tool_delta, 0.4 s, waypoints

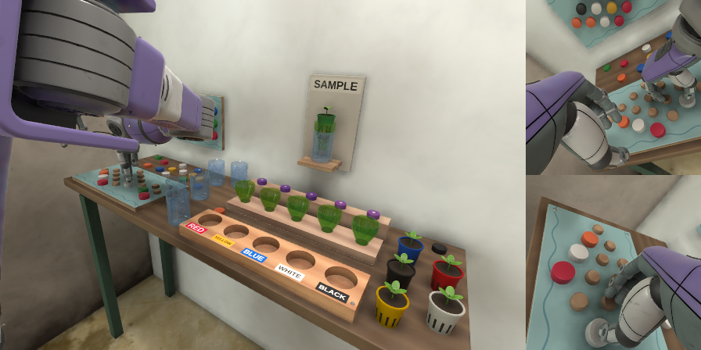R -440 347 841, 0 100 -1, -44 1 90, 34, tips 14 22 124, 24 71 125, 7 71 125, -10 40 65. L -568 222 795, 0 100 0, -33 0 -94, 33, tips 15 -23 124, 24 -70 125, 6 -71 126, -10 -41 65. Base. Camera 1189, 1 36 93, 100 -4 0

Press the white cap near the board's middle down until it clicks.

R489487494499499500503t503499502i500502500m500502500r500500500 L499499501500500500501t500500500i500500500r500500500 B500500500
